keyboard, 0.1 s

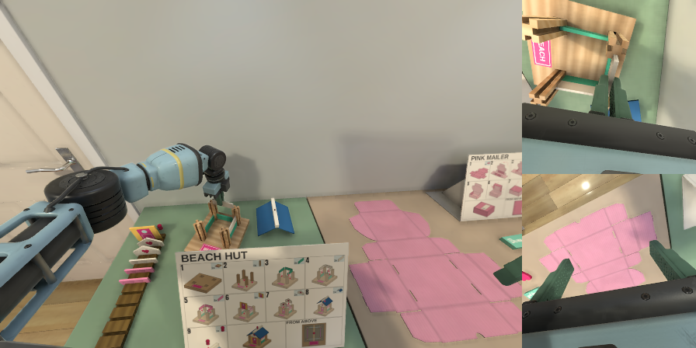R 489 329 124, 1 100 1, -100 1 10, 110. L -163 519 485, -1 100 0, 29 0 96, 5. Base. Head 5 38. Camera 661, 0 62 79, 100 0 0

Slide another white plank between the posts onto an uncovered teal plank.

L> f2 x5
